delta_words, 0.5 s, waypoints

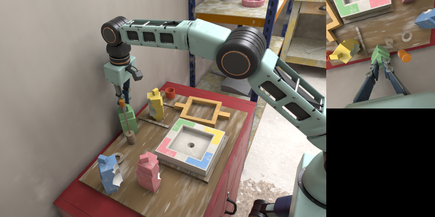R -188 522 673, -12 99 6, -47 0 -88, 14. Base. Camera 669, -6 64 77, 100 9 0

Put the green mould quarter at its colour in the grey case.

R right 17 up 43 away 12 ccw 16 close 14 B500500500
